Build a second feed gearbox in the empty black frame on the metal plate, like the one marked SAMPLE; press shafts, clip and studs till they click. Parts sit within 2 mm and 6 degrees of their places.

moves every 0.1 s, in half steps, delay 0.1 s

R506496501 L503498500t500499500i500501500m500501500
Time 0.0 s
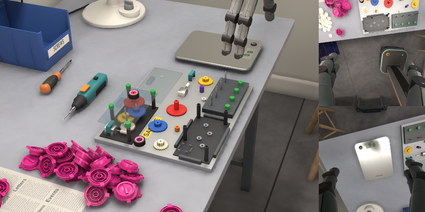C535 R546628564500600500445500417126t500425646i512574647m488574647e621546547 L534602452500600500555500583126t500575645i512426647m488426647e586569397

L503496500t500491500i500509500m500509500
Lt500488500i500512500m500512500
L504494499t500489500i500511500m500511500
Lt500492500i500511500m500511500
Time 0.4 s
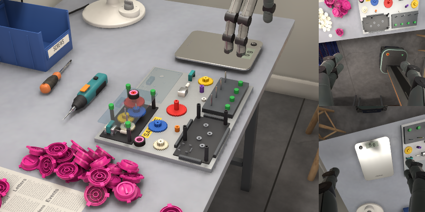C535 R546628564500600500445500417126t500425646i512574647m488574647e621545548 L534602452500600500555500583112t500565646i512436647m488436647e586569397

Lt500493500i500511500m500511500
L503498500t500494500i500511500m500511500
Lt500494500i500511500m500511500
Lt500494500i500511500m500511500 B501502497
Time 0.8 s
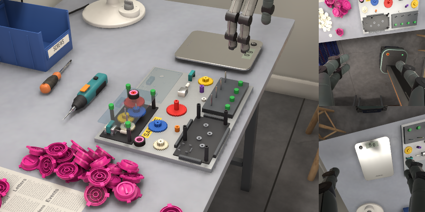C535 R546628564500600500445500417126t500425646i512574647m488574647e621545548 L534602452500600500555500583090t500556646i512449647m488449647e586568397

Lt500493500i500511500m500511500 B506508486
Lt500492500i500511500m500511500 B514517470
Lt500491500i500512500m500512500 B523527453
Lt500491500i500512500m500512500 B530534440
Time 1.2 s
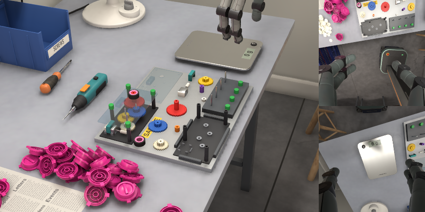C535 R548627570500600500440500420126t500425646i512574647m488574647e620545548 L529601458500600500560500580069t500548646i512462647m488462647e579568399

Lt500491500i500512500m500512500 B534539432
Lt500490500i500513500m500513500 B535540428
R504498499 Lt500489500i500513500m500513500 B534540429
Lt500488500i500506500m500506500 B531535435
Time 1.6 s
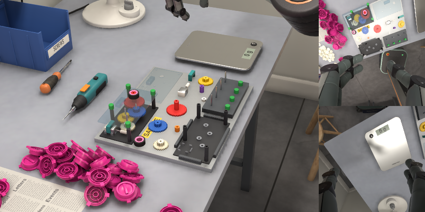C535 R546628588501600500426501433126t500425646i512574647m488574647e615545553 L505602482501600500574499567043t500537646i512477647m488477647e548569414

Lt500487499i500505499m500505499 B526529447
Lt500487499 B519522460
Lt500497499i500504499m500504499 B510513477
Lt500491496i500510497m500510497
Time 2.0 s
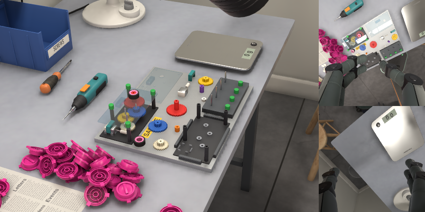C535 R549629601500600500417500444126t500425646i512574647m488574647e612545557 L494602502500600500583500556022t500522645i512483646m488483646e523569430

Lt500498500i500499500m500499500
Lt500491498i500504499m500504499
Lt500502502i500496502m500496502
Lt500499500i500501500m500501500
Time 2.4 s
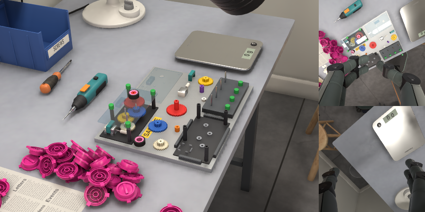C535 R550628601500600500417500444126t500425646i512574647m488574647e612546557 L495601501500600500583500555012t500516644i512487645m488487645e521568431

Lt500493498i500506498m500506498
Lt500500501i500498501m500498501
Li500496501m500496501
hold
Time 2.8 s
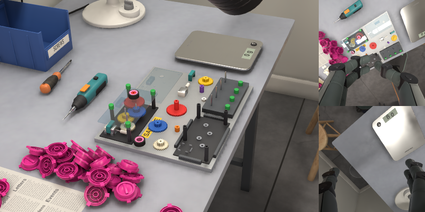C535 R549628601500600500417500444126t500425646i512574647m488574647e612545557 L494602502500600500583500556009t500514644i512488646m488488646e521568431

hold
L511516502500512500500
L518540504500524500500
L530566507500538500500
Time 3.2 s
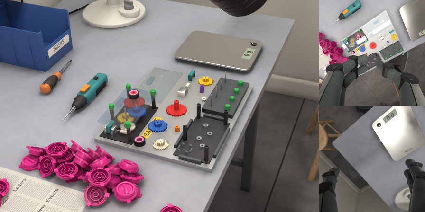C535 R549628601500600500417500444126t500425646i512574647m488574647e612545557 L495604502500600500586500551016t500517645i512484646m488484646e522569431

L538582507500548500500
L546592508500556500500
L543594508501558502500
L544596509501558502500
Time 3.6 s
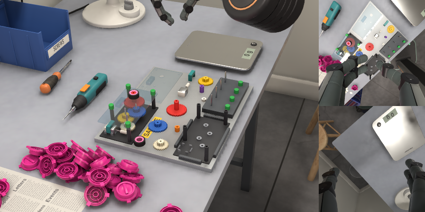C535 R549628601500600500417500444126t500425646i512574647m488574647e612545557 L503621504501600500598499519016t500517645i512484646m488484646e535579434

L543596508501558502500
L542594509501556502500
L540590507501554502500
L535572507500544500500
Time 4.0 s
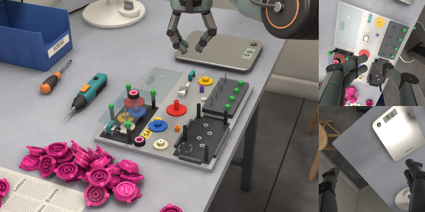C535 R549628601500600500417500444126t500425646i512574647m488574647e612545557 L511642506500600500598500479016t500517645i512484646m488484646e551586437

L525550504500532500500
L514526502501518502500
L507510502
hold
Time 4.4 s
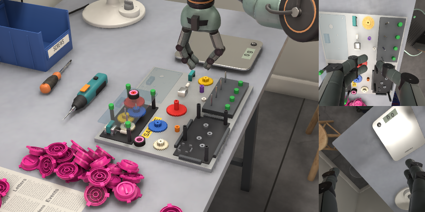C535 R550628601500600500417500444126t500425646i512574647m488574647e611545557 L515651507500600500592500460016t500517645i512484646m488484646e558588440

L502496499500500500500
L502496499
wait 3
L504496499
hold
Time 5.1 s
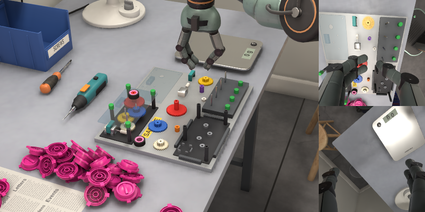C535 R550628601500600500417500444126t500425646i512574647m488574647e611545557 L515651507500600500592500460016t500517645i512484646m488484646e559588440

hold
hold
L505514506500500503500t500501500
L508534517501500504500
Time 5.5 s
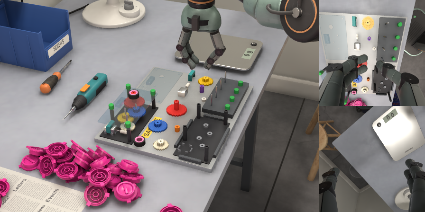C535 R550628601500600500417500444126t500425646i512574647m488574647e611545557 L515651507500600500592500460016t500517645i512484646m488484646e559588440

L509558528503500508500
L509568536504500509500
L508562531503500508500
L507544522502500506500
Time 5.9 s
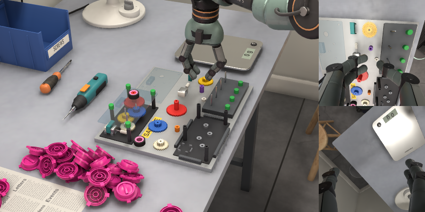C535 R550628601500600500417500444126t500425646i512574647m488574647e611545557 L516664513495600502592505460017t500518645i512484646m488484646e563590446

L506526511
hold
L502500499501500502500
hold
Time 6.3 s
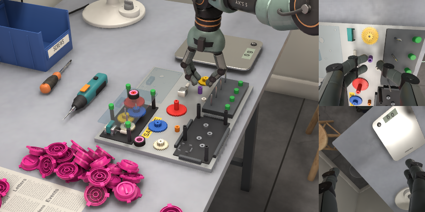C535 R549628601500600500417500444126t500425646i512574647m488574647e611545557 L517668515494600502591507460017t500518645i512484646m488484646e565590450

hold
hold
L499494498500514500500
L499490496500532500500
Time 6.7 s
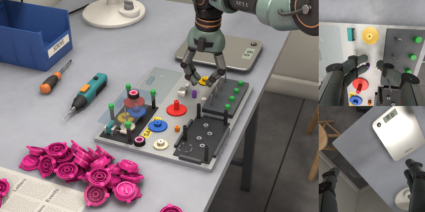C535 R550628601500600500417500444126t500425646i512574647m488574647e611545557 L517669515493600503591507460017t500518645i512484646m488484646e565590450

L497492492500552500500
L497496490500564500500
L494500489500570500500
L494500489500572500500
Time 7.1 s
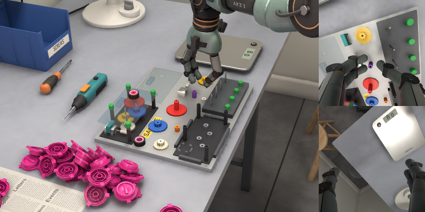C535 R550628601500600500417500444126t500425646i512574647m488574647e611545557 L516668514495600505570507429017t500518645i512484646m488484646e564590448

L496500491500572500500
L496500491500572500500
L494500489500572500500
L496500491500570500500
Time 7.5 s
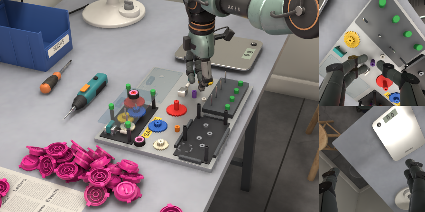C535 R550628601500600500417500444126t500425646i512574647m488574647e611545557 L514668512498600507526507404017t500518645i512484646m488484646e561590446

L497500492500558500500
L498500494500546500500
L499500496500526500500
L502498499500512500500
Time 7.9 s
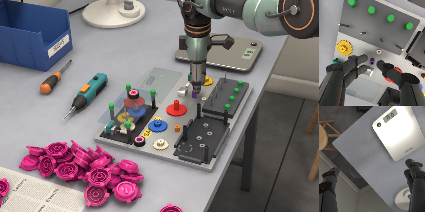C535 R549628601500600500417500444126t500425646i512574647m488574647e611545557 L513669511501600507488507401017t500518645i512484646m488484646e559589444

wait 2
L502498499
hold
L502500499
L503510500
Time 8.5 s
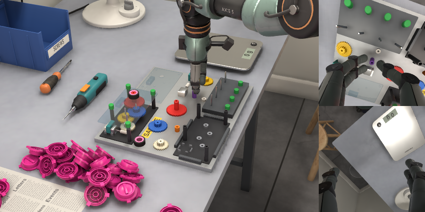C535 R550628601500600500417500444126t500425646i512574647m488574647e611545557 L513669510501600507485507401017t500518645i512484646m488484646e559589444

L503520500
L502522499
L500518500
hold
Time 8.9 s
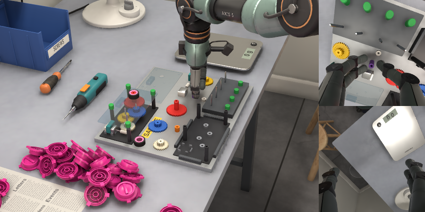C535 R550628601500600500417500444126t500425646i512574647m488574647e611545557 L513673510501600507485507401017t500518645i512484646m488484646e559589446

hold
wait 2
Lt500496500i500504500m500504500
Lt500495500
Lt500495500i500505500m500505500
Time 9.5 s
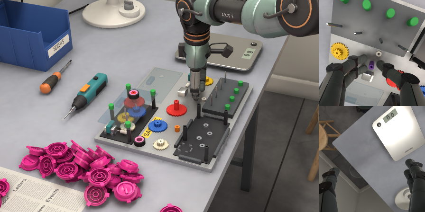C535 R550628601500600500417500444126t500425646i512574647m488574647e611545557 L513674511501600507485507401016t500517645i512484646m488484646e558589446

Lt500495500i500505500m500505500
Lt500495500i500505500m500505500
Lt500497500i500505500m500502500
Lt500501500i500505500m500500499
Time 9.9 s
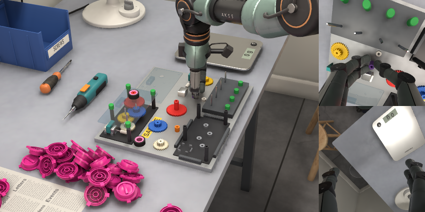C535 R549628601500600500417500444126t500425646i512574647m488574647e611545557 L513674511501600507485507401005t500511646i512490647m488489647e558589446

Lt500498499i500501500m500503499
Lt500495498i500501499m500505498
Lm500504499
L502496499m500504499
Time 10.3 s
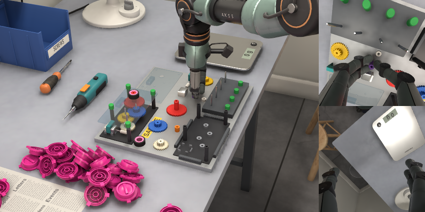C535 R549628601500600500417500444126t500425646i512574647m488574647e611545557 L513674511501600507485507401002t500511646i512494646m488489647e558589446

L499482498
L491468494t500497499m500505498
L465466483
L439476471
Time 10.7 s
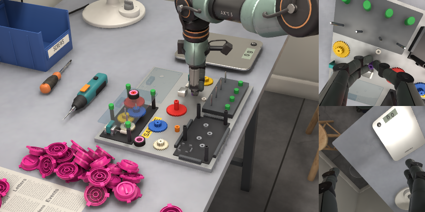C535 R550628601500600500417500444126t500425646i512574647m488574647e611545557 L512671510501600507486507401001t500510645i512494646m488488647e558589445

L422492466
L422506466
L444518475
L469522485
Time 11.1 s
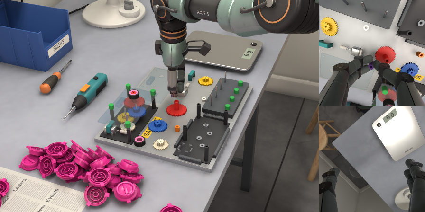C535 R549628601500600500417500444126t500425646i512574647m488574647e611545557 L498669504501600507485507401001t500510646i512494646m488489647e547586442

L490520493
L498512497
hold
hold
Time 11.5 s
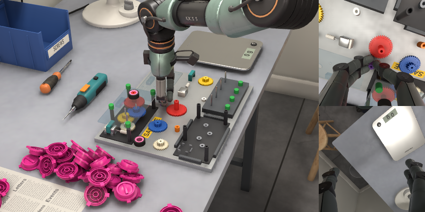C535 R549628601500600500417500444126t500425646i512574647m488574647e612545557 L493673502501600507485507401001t500510646i512494646m488489647e544585444

hold
Lt500498499m500502499
Lt500499500m500501500
Lt500502500i500498500m500499500
Lt500503500i500497500m500497500
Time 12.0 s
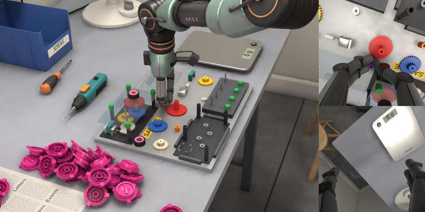C535 R549628601500600500417500444126t500425646i512574647m488574647e612545557 L493673502501600507485507401002t500510646i512494646m488488647e544585444

Lt500504500i500495500m500496500
hold
Lt500502500i500495501m500499500
Lm500501500
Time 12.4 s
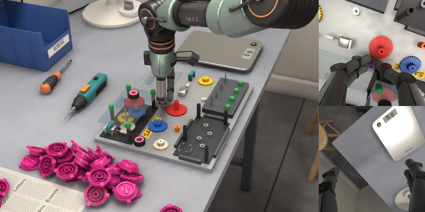C535 R549628601500600500417500444126t500425646i512574647m488574647e612545557 L493673502501600507485507401009t500514646i512490646m488485647e544585444

L504484499
L504462499m500501499
L519452506502500486500i500499500
L548456517504500462500
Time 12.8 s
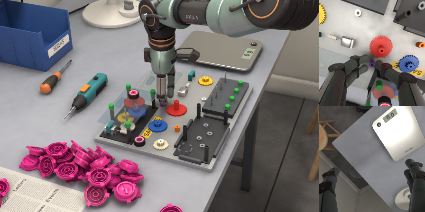C535 R549628601500600500417500444126t500425646i512574647m488574647e612545557 L493670502501600507486507401011t500515646i512487646m488486647e544585443

L569474526505502444500
L576502528508504437500
L576522528508502437500
L562528523506502448500
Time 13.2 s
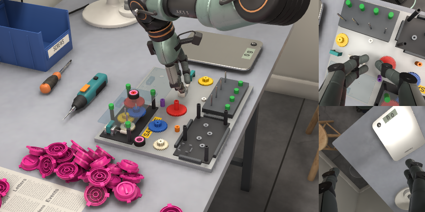C535 R550628601500600500417500444126t500425646i512574647m488574647e612545557 L506665506533594510488515402012t500515646i512486646m488486646e539583447

L548524517504502465500
L529514509501500482500
L514504502500500493500
L503498498
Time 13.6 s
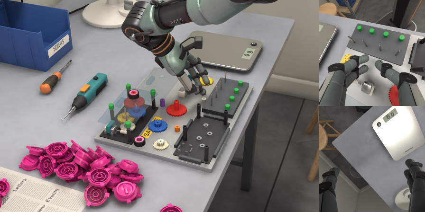C535 R549628601500600500417500444126t500425646i512574647m488574647e612545557 L516670511558581512492521402012t500515646i512486646m488486646e535580461

hold
hold
hold
L502510499
